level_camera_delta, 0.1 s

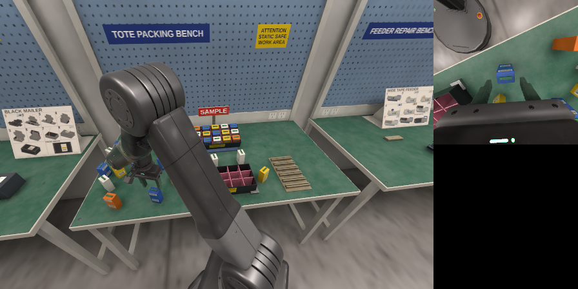R -287 610 454, 0 100 0, -98 0 19, 62. Base. Camera 727, 0 63 77, 100 0 0

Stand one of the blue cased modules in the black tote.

R499511500 B500500500
